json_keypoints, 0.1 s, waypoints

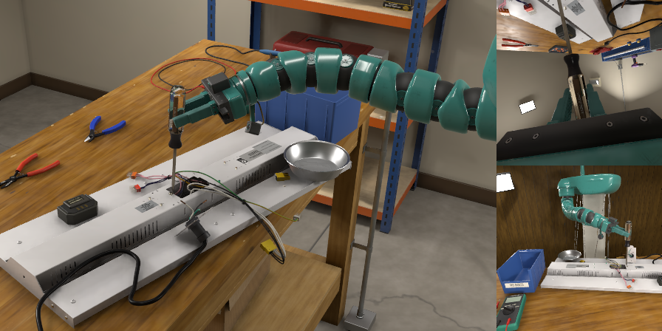R 562 582 224, -4 95 -30, -100 -5 -5, 25. Camera -632 849 808, 82 -29 -49, -31 -95 3
{"arm": {"points": [566.5, 467.3, 259.9, 584.9, 583.0, 225.5, 539.6, 580.7, 223.2]}}

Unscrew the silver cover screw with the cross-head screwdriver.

{"arm": {"points": [555.7, 478.1, 265.5, 576.3, 589.9, 225.6, 556.1, 591.6, 225.2]}}
